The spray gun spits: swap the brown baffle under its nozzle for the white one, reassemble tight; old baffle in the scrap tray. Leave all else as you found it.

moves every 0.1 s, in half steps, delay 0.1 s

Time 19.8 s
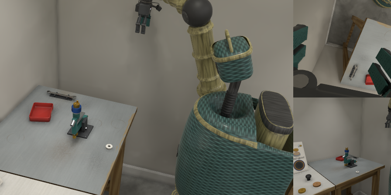C532 R509657670500600500481500402112e557590558

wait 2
R499500497
R497502497500502500500
R493506495501506498500e499500504
R489508496499508497500e500500506
R487510495499508497500e500500506
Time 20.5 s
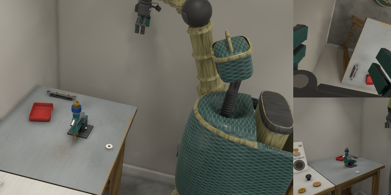C532 R508657669500600500479500402112e557590558

R486514493499510497500e498500506
R483516489499512496500e498500506
R481518489499514496500e498500506
R477520487499514496500e499500508
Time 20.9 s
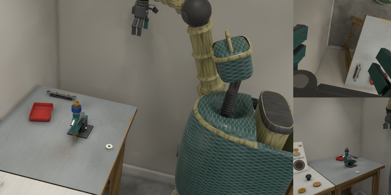C532 R505660668503600499472500404112e556590560

R476522485499516496500e499498508
R472522483499518496500e498500510
R471524481500520494500e497500509
R470526478502522494500e497500509
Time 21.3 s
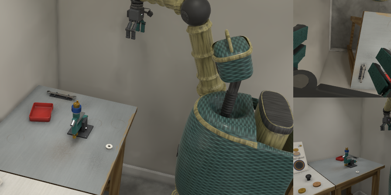C532 R500665665506600498460501408112e556590562

R468528476502522494500e498498510
R467530473502524494500e497500514
R463530472502524494500e497500514
R463532472502526494500e497500514
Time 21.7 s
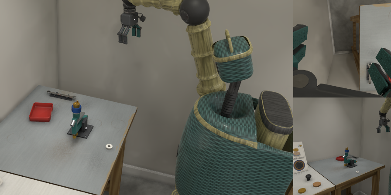C532 R493671660511599498445504416112e555591563

R463532467504526495500e497500514
R462532463504526495500e497500514
R461530460504528495500e496500516
R460530458506530496500e498500516
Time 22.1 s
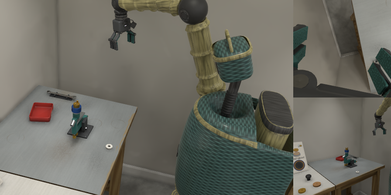C532 R485678653515599498431509429112e554591566

R461532456506530496500e498500516
R462532452506530496500e498502516
R463530450508530496500e498500516
R462528448508530496500e498500516
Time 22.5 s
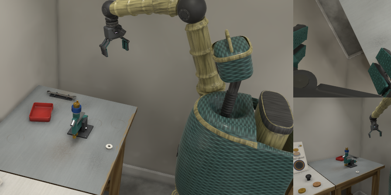C532 R476685644519598499417515446112e553591569

R462526446509530499500e498500518
R461526443509532499500e498500518
R464524440508532501500e498500518
R465522438508532501500e500500517
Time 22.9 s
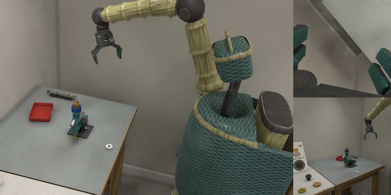C532 R467691632521598501407520468112e552591572

R467520437508530503500e500500517
R467516437508530503500e500500517
R468514435508532503500e500500517
R471514434509532503500e500500519
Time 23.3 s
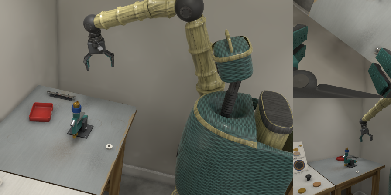C532 R460695619520598502402520492112e551592575

R473512433507530505500e502500518
R476508432506530506500e502500518
R478506432506530506500e500500517
R480504433506528506500e500500517
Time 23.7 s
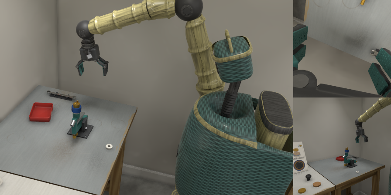C532 R454698605518598504403517516112e551592578

R479502435504528508500e500500517
R481500436504528508500e501502515
R485498437504528508500e501502515
R487498436502526507500e501500515
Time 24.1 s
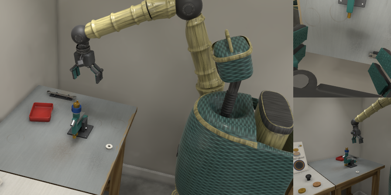C532 R449698590514599505408512537112e551592581

R490494439502524507500e501500515
R490494441500524506500e501500515
R490494445500524506500e499502515
R491492448500522506500e502500513
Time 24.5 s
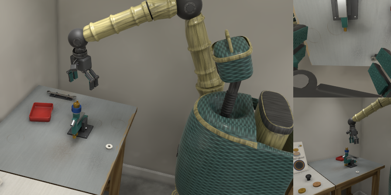C532 R446697577510599504416506554112e551592583

R495490449499522508500e502500513
R496490452499520508500e502500511
R497490456498518506500e500500511
R497490461499516504500e498502510
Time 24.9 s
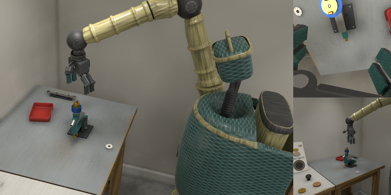C532 R445695566506600503426502567112e551592585

R498490463499516504500e501502509
R500492466498514506500e501500509
R498490470498512506500e501500509
R498492476499510504500e500500506
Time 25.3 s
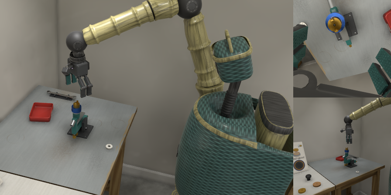C532 R444693558503600502434500576112e551592587

R499494480497508501500e500502506
R500494483497506501500e501500504
R500496487499506502500e501500504
R501496492499504502500
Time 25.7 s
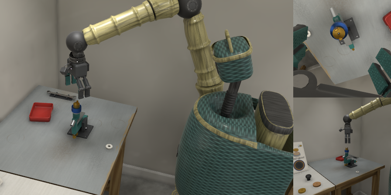C532 R444692554501600500439500580112e551593588

R500498494
hold
hold
hold
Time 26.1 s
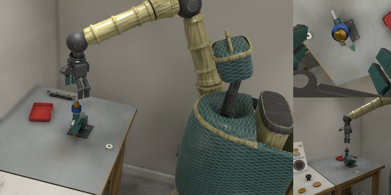C532 R444691553500600500441500581112e551592588

R500520494500500500460
R500542487500500500460
R500564487500500500460e476512491
R499572496500500500470e477510481
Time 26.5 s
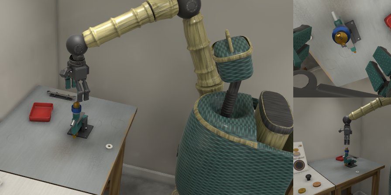C532 R444696551500600500441500581094e549593587

R500562500e483506464
R500544500e489502471
R501524498
R501514503
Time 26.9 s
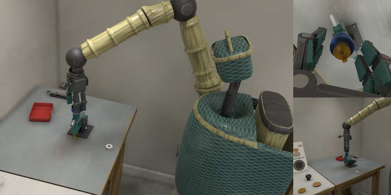C532 R444709550500600500441500581065e545595582

R501510503
R501506498
hold
R500500500
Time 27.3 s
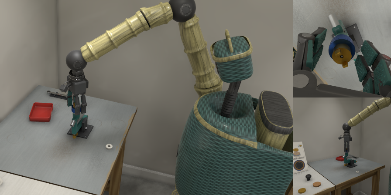C532 R444711551500600500441500581065e544595581

R500500500500500500460
R500500500500500500460
R500500500500500500460
R500500500500500500460
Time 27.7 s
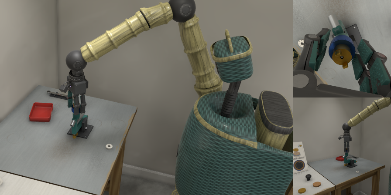C532 R444711550500600500441500581042e544595581

R500500500500500500490
R500500500500500500490
R500500500500500500490
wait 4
R500500500500456500500e492508540
R500498500500412500500
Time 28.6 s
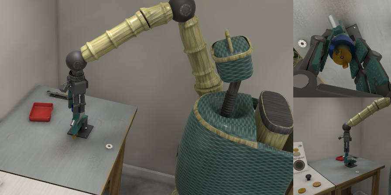C532 R444711550500600500438500579041e544595581

R500498500498392499500e475526597
R500498500498390499500
R501498498499390497500e472538596
R501498498499392497500
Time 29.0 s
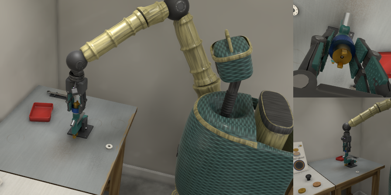C532 R444711551499600501401499512039e540600598

R501498498497392497500e469546585
R501498498497392497500
R501498498499392497500e469552574
R501496498499392497500
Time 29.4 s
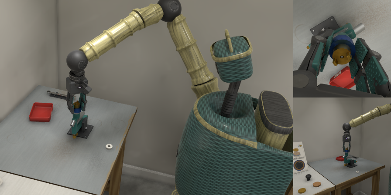C532 R444711551499600500422500437039e535608615

R501496498499392497500e470554559
R501496498499392497500
R501496498501392498500e470552547
R501496496501394498500
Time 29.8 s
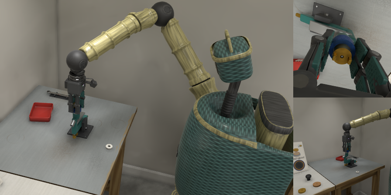C532 R444711551500600500492500400039e529619628

R501494496501394498500e474550537
R501494496501392498500
R501494496499392497500e476548530
R501494496499392497500
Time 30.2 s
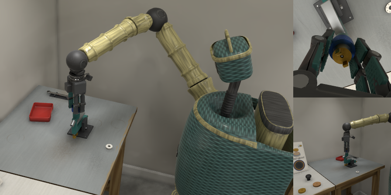C532 R444711551500600500565500424039e524630637

R501494496498392499500e480546527
R501494496498392499500
R501492496499392497500e480544520
R501492496499392497500e480546520
